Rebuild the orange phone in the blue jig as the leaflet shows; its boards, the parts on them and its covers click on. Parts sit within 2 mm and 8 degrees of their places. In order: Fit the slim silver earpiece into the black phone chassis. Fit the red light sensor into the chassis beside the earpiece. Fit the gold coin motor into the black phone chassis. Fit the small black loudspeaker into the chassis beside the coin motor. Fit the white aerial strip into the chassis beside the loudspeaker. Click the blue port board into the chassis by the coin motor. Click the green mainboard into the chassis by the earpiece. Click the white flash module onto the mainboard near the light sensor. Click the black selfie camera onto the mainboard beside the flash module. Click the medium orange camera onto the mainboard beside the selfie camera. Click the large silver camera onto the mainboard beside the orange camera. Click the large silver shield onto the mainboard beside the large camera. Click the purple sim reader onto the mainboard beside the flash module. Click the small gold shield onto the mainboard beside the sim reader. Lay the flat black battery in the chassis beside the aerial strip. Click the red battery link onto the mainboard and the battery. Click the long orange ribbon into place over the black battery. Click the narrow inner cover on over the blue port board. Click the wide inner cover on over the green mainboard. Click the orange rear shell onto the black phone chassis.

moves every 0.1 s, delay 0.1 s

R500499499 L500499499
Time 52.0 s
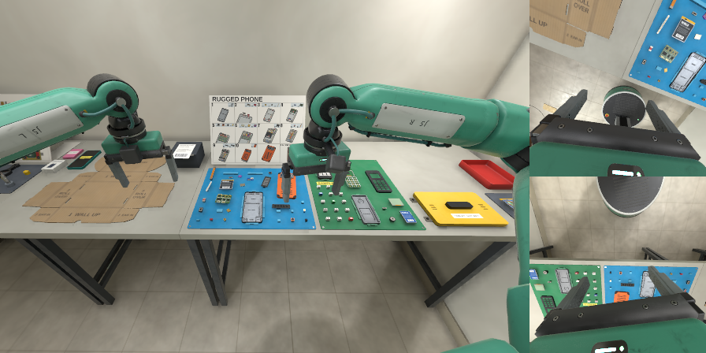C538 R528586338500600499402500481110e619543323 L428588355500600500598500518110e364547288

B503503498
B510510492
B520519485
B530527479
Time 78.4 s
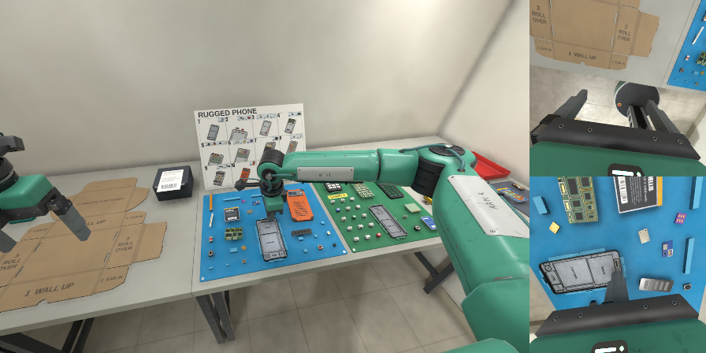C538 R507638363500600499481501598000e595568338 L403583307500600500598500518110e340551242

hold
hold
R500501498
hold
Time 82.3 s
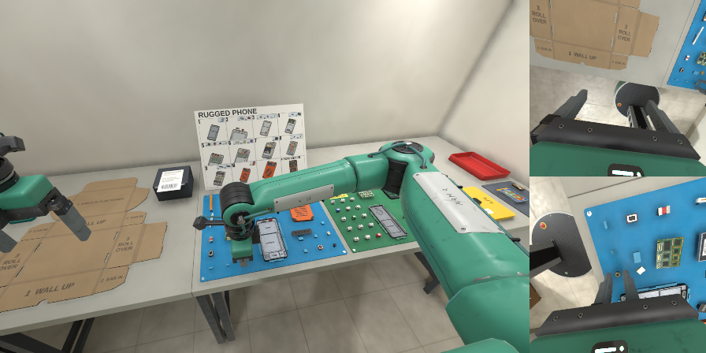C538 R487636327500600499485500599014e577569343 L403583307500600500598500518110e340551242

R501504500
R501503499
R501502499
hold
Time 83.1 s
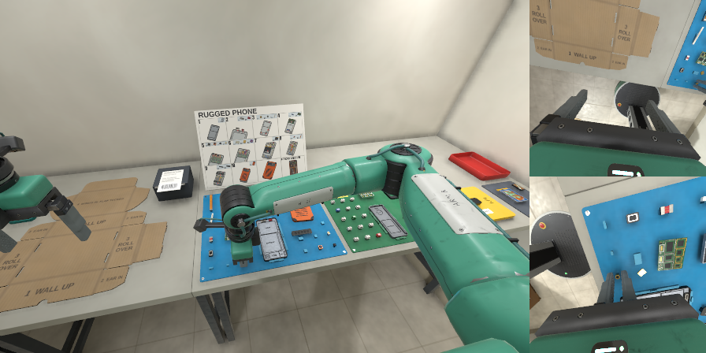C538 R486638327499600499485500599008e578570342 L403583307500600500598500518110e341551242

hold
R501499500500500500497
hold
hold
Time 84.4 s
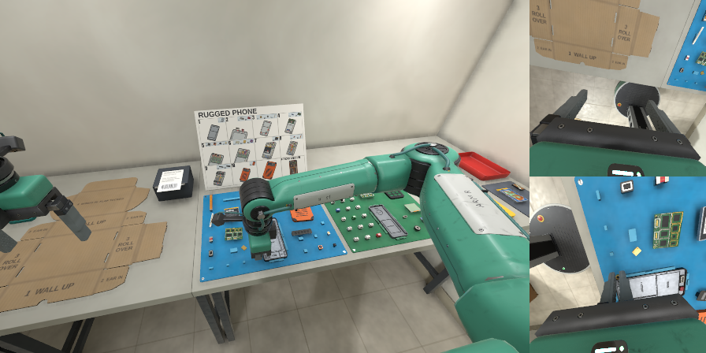C538 R499636330499600499482501598007e591568339 L403583307500600500598500518110e340551242

R514505503
R506504501
hold
hold
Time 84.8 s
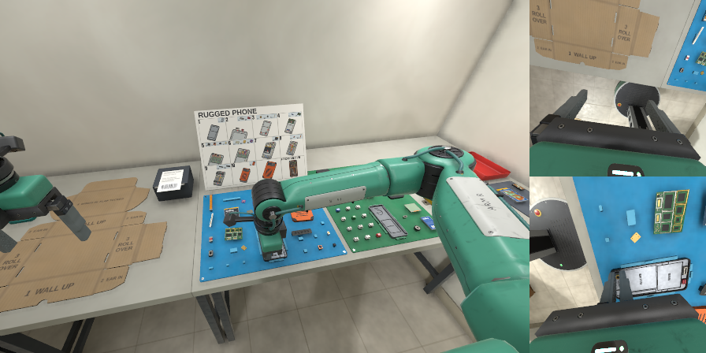C538 R503637331499600499481501598007e595569338 L403583307500600500598500518110e340551242

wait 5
R501500499
R501501499
R501502498
hold
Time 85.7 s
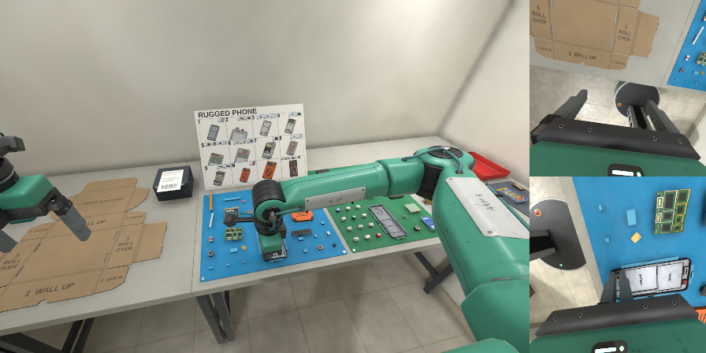C538 R503638331499600499481501598007e595569338 L403583307500600500598500518110e340551242

R501500499
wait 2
R501500499501500500506
hold
R501499499500500500500
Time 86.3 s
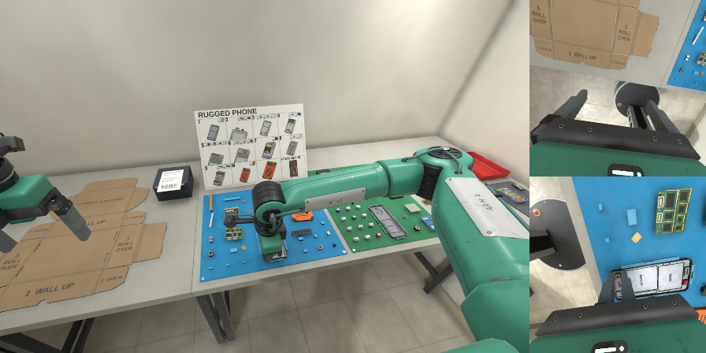C538 R503638331499600500481500598013e595570338 L403583307500600500598500518110e340551242

hold
hold
R501498500
hold
R501498499
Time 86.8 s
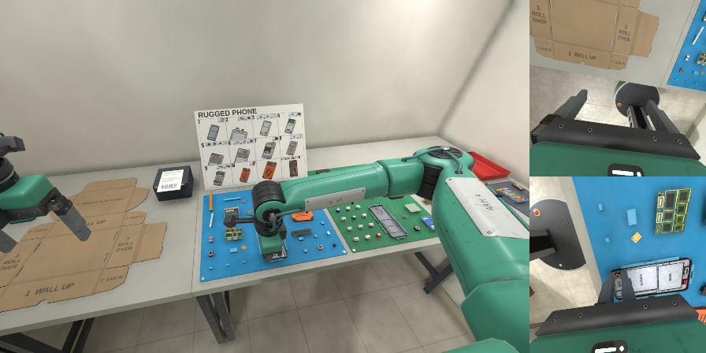C538 R503638331499600500481500598013e595569338 L403583307500600500598500518110e340551242

R501498499500500500506
hold
hold
hold
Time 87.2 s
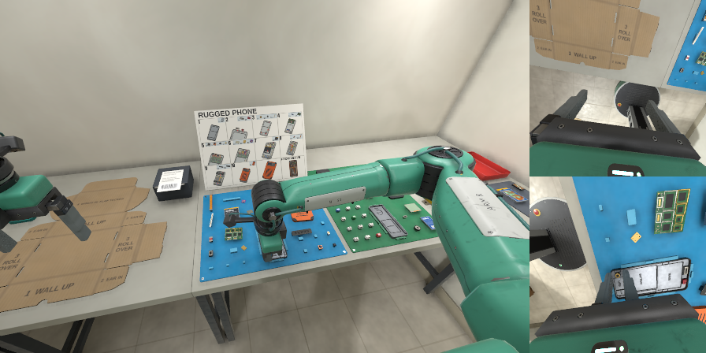C538 R503638331499600500481500598019e595569338 L403583307500600500598500518110e340551242

hold
hold
R501499499500500500481
hold
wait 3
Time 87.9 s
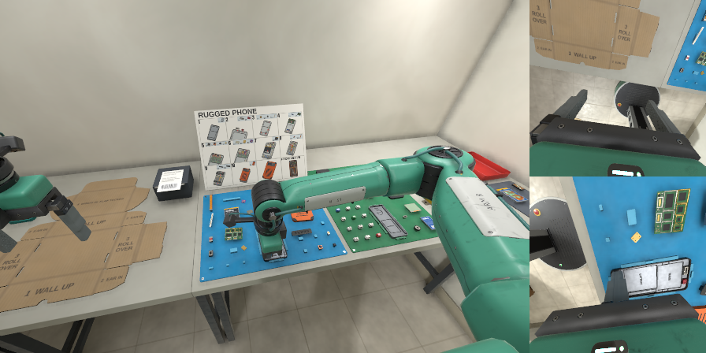C538 R503638331499600500481500598000e595569338 L403583307500600500598500518110e340551242

R501500499
R501501500
R501502500
R501503499
R501503499
R501503499
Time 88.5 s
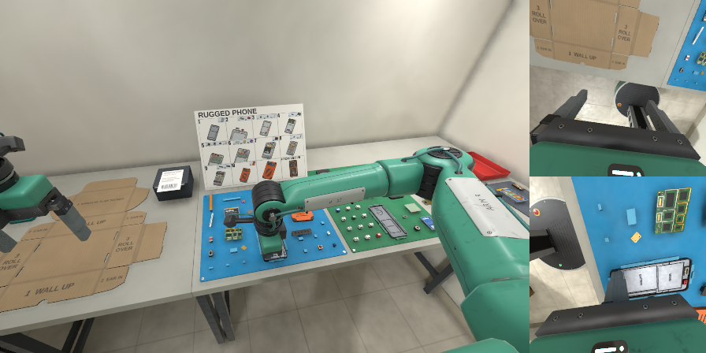C538 R503638331499600500481500598000e595570338 L403583307500600500598500518110e340551242

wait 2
R501501499
R501498499
R501493499
R501488499500500500530
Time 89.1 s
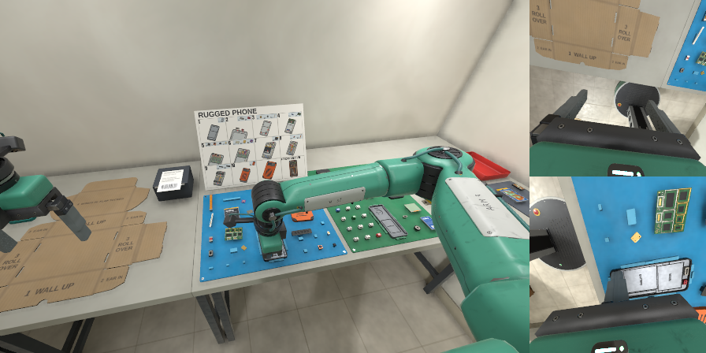C538 R503638331499600499481500598000e595570338 L403583307500600500598500518110e340551242

R500489499
R497492499
R487496500
R476498500e474499508
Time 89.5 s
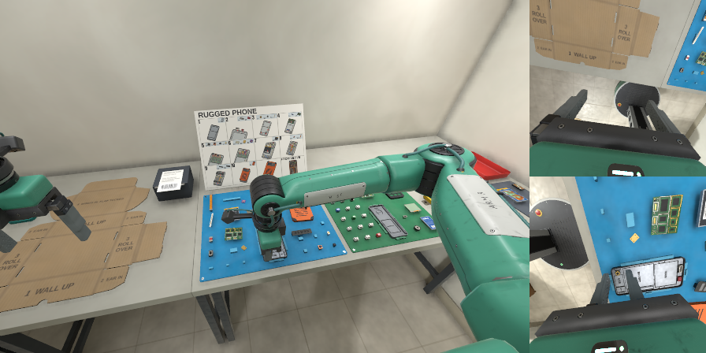C538 R502634331500600500481500598030e594568338 L403583307500600500598500518110e340551242

R464499500e461500510
R455499501e453502510
R450500501e448503508
R449499501e450502506
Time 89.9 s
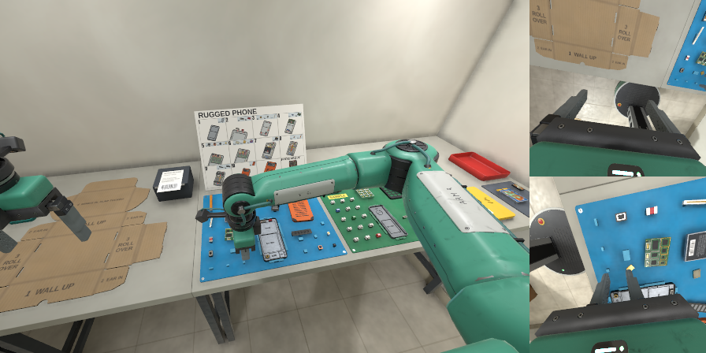C538 R485634332500600499481501598030e579568342 L403583307500600500598500518110e340551242

R453499501 Le500501501
R461499501
R474499501
R486503499
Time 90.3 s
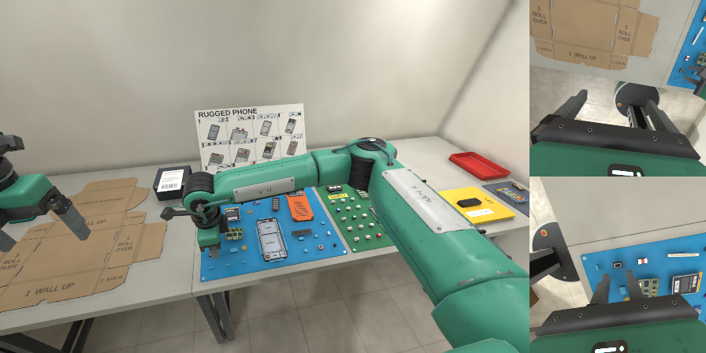C538 R465634333500600499481501598030e556568344 L403583307500600500598500518110e341551242

R495502499
R500501500
R501500500
R501500499
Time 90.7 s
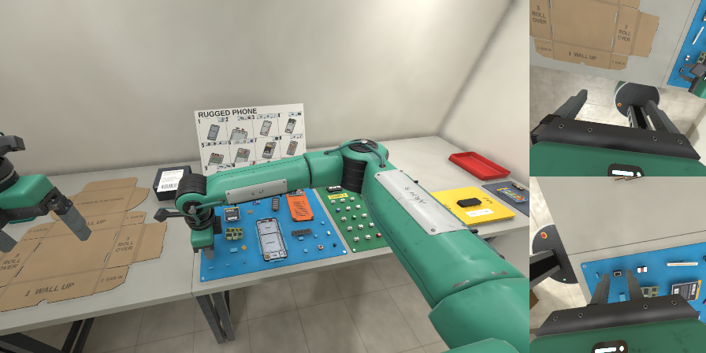C538 R463635333500600499481501598030e555568344 L403583307500600500598500518110e341551242

hold
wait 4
R501500499500500500493
R501501500
R501503500
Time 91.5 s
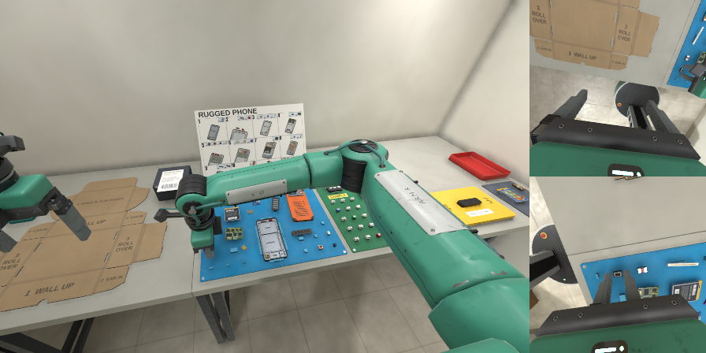C538 R463635333500600499481501598023e554569344 L403583307500600500598500518110e341551242

R501504499
R501504499
R501502499
R501501499
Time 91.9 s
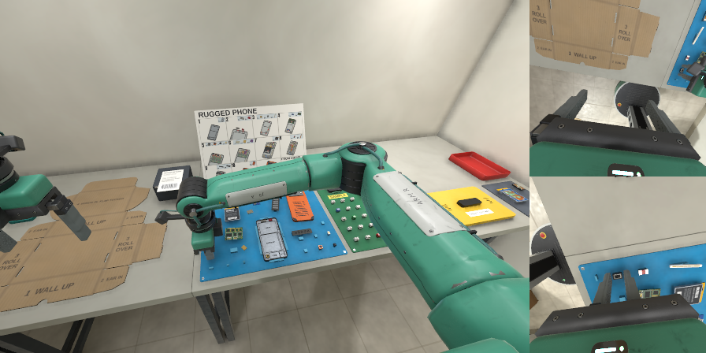C538 R463637333500600499481501598023e554570344 L403583307500600500598500518110e341551242

R501500499500500501492
hold
hold
hold
